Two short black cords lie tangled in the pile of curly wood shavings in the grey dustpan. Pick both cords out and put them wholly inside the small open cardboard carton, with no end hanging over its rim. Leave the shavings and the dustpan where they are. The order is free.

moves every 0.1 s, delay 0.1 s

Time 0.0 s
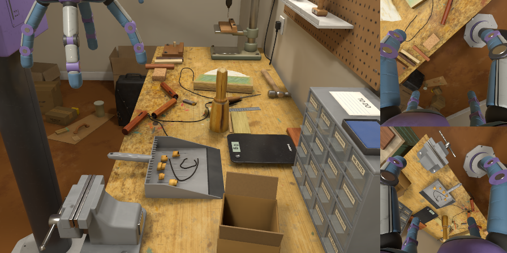C529 R447550407500600500488500599195t500390679i609500679m500609679r391500679 L449551624500600500503500400196t500610679i610500679m500390679r390500679

hold
Ri503500499r497500499
Ri513500494r487500494
Ri523500489r477500489
Ri526500486r474500486
Ri522500486r478500486
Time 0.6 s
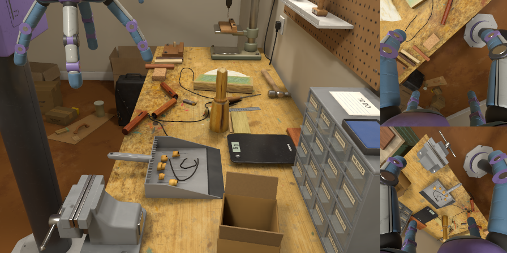C529 R447550407500600500488500599195t500390679i631500669m500609679r369500669 L449551624500600500503500400196t500610679i610500679m500390679r390500679

Ri515500489r485500489
hold
Ri504500496r496500496
Ri502500498r498500498
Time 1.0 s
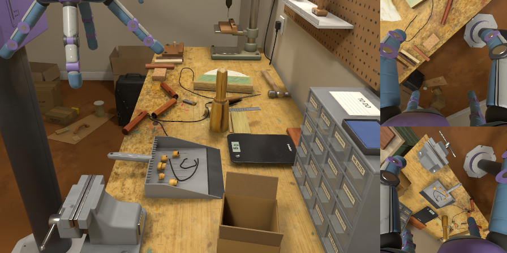C529 R447550407500600500488500599195t500390679i643500660m500609679r357500660 L449551624500600500503500400196t500610679i610500679m500390679r390500679

R501500500i503500497r497500497
R504501501502501499500
R509501503506503498500i504500496r496500496
R516502504511505498500
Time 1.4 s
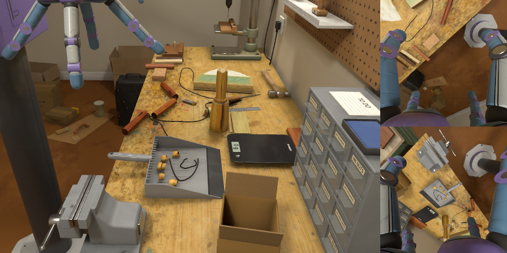C529 R450550408502600506490494599195t500390679i643500660m500609679r357500660 L449551624500600500503500400196t500610679i610500679m500390679r390500679

R521503506514507497500
R526503508517509496500i503500497r497500497
R530503508520510496500
R533502508522512497500i503500497r497500497
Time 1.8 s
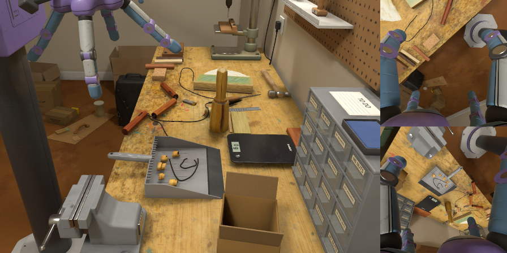C529 R461551412509595531503469595195t500390679i643500661m500609679r358500661 L449551624500600500503500400196t500610679i610500679m500390679r390500679

R535501508523513497500
R536501507524513497500
R535501505523513498500i503500497r497500497
R533501503522512499500
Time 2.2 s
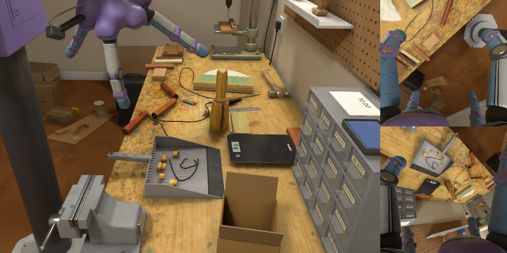C529 R474551415519581555517442580195t500390679i642500661m500609679r358500661 L449551624500600500503500400196t500610679i610500679m500390679r390500679

R530501502520511500500
R525501501516509500500i503500497r497500497
R518500501512507500500
R512500500508505500500i503500497r497500497
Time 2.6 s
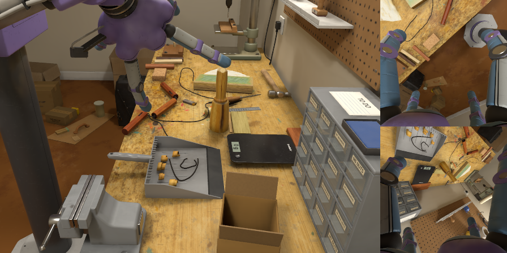C529 R485551416527566571526424560195t500390679i640500663m500609679r360500663 L449551624500600500503500400196t500610679i610500679m500390679r390500679

R506500499i503500497r497500497
Ri503500497r494500494
Ri503500497
hold
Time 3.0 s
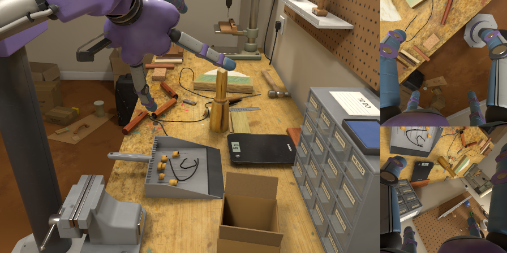C529 R486551416528563572527423557195t500390679i637500665m500609679r360500663 L449551624500600500503500400196t500610679i610500679m500390679r390500679

Ri505500496
R502503502501501499500t500507500i509500492m500493500
R510512506506503498500t500512500m500488500
R517520512510506496500t500512500m500489500
R521525517513508494500t500509500m500489500
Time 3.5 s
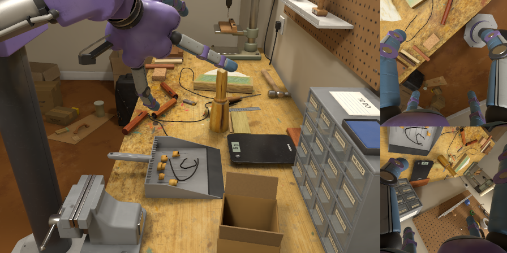C529 R489554418532559574527419552180t500400679i641500662m500600679r360500663 L449551624500600500503500400196t500610679i610500679m500390679r390500679

R520524520515509492500t500506500m500489500
R518520521516510492500t500504500m500489500
R516517522515511492500t500505500m500489500
R512512524514512492500t500507500m500489500
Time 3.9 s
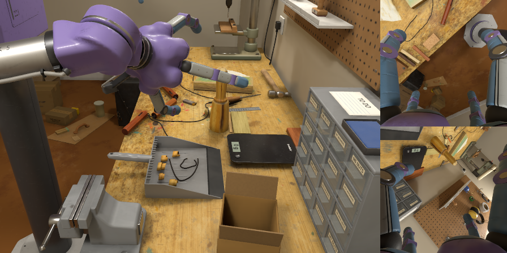C529 R499564427549535579522407528157t500409679i641500662m500586679r360500663 L449551624500600500503500400196t500610679i610500679m500390679r390500679

R510509525514513492500t500508500m500489500
R507507524513514493500t500508500m500489500
R505505523511515494500t500508500m500489500
R503503521509516495500t500508500m500489500
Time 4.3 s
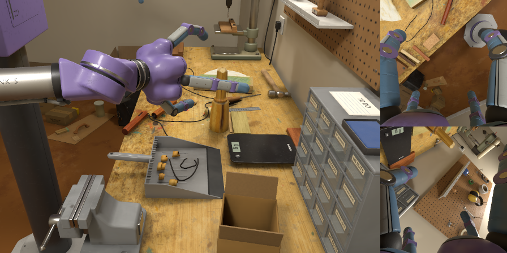C529 R503566437567515573516401506134t500419679i641500662m500572679r360500663 L449551624500600500503500400196t500610679i610500679m500390679r390500679

R502503519508516497500t500508500m500488500
R500505515506516500500t500508500m500488500
R498505512504517502500t500508500m500488500
R496508509501517504500t500511500m500487500
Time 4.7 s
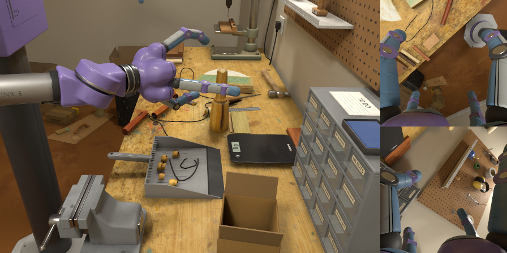C529 R504567443583508555514401494109t500429679i641500662m500558679r360500663 L449551624500600500503500400196t500610679i610500679m500390679r390500679

R495511506499517507500t500512500m500487499
R494513503497516510500t500512500m500487494
R493517502495514512500t500513499m500487489
R491520501493511515500t500513499m500487485
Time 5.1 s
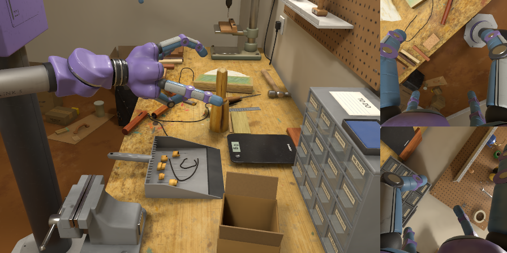C529 R502573444592520535524403493077t500444679i641500662m500541673r360500663 L449551624500600500503500400196t500610679i610500679m500390679r390500679

R491520499492509516500t500513496m500488489
R492519498492506517500t500511492m500489494
R493519498493504517500t500510490m500490499
R495520498493502517500t500512488m500488500
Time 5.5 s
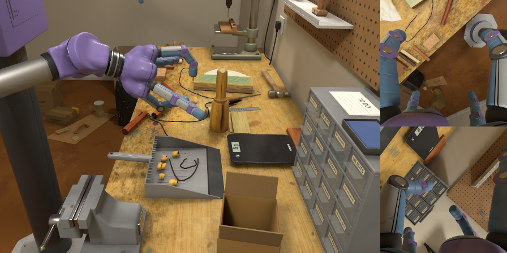C529 R498582443587545523546411499047t500460671i641500662m500527663r360500663 L449551624500600500503500400196t500610679i610500679m500390679r390500679

R498521498494500517500t500512492m500495500
R501521499495498518500t500509495m500494499
R503522499496498518500t500506499
R505525501496497518500t500504500
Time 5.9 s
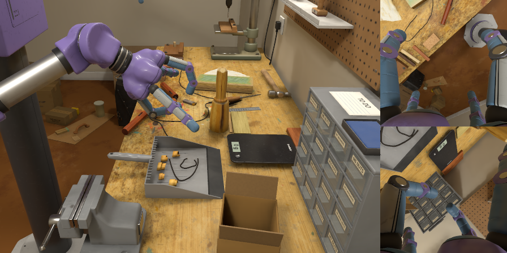C529 R497591443574564521564423506029t500472663i641500662m500520663r360500663 L449551624500600500503500400196t500610679i610500679m500390679r390500679

R507528503496497518500t500504500m500499500
R507531506496497519500t500506499
R507534509495497519500t500506499
R505535511495497519500t500501500m500499500
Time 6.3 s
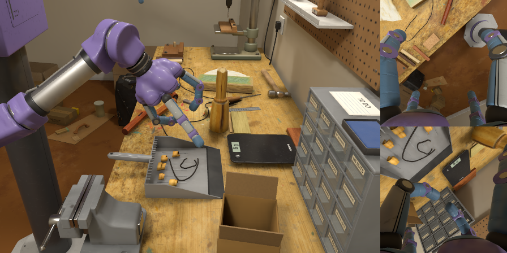C529 R499603445554582521581443514021t500478663i641500662m500519663r360500663 L449551624500600500503500400196t500610679i610500679m500390679r390500679

R503536513494498519500t500500499i502500498m500497498r497500497
R501535515493498519500t500501500i504500496m500499499r494500495
R498534517492498519500t500502499i502500498m500498498r496500497
R495532517491498518500i501500499r499500499
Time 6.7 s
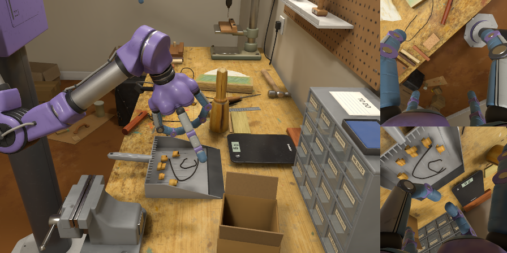C529 R499620452526595515593471523017t500480662i640500663m500517661r357500661 L449551624500600500503500400196t500610679i610500679m500390679r390500679

R493530516490498517500i499500500m500499500r503500502
R492526515490498515500t500501500r504500503
R492522514490497513500i501500499r505500504
R494513510493498509500t500500502i508500494m500503502r494500495
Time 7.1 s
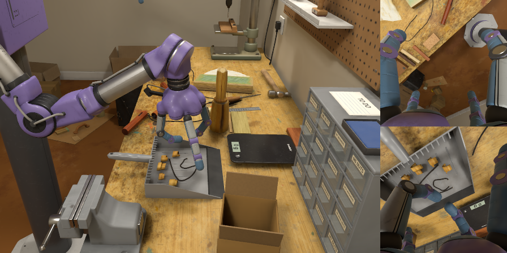C529 R495630457506600504596493528015t500481662i634500667m500516661r361500663 L449551624500600500503500400196t500610679i610500679m500390679r390500679

R498505504t500500501
Ri508500493r493500494
hold
Ri505500496
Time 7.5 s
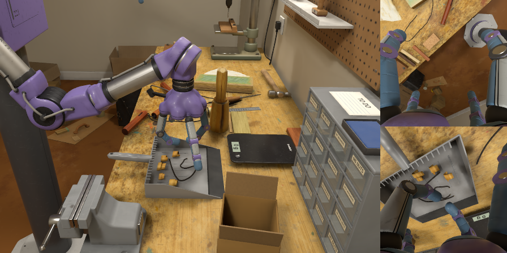C529 R494633459500600500596500529018t500481663i640500663m500519663r355500658 L449551624500600500503500400196t500610679i610500679m500390679r390500679

R500504500i505500496
R500516499
R500526498i505500496
R500529498
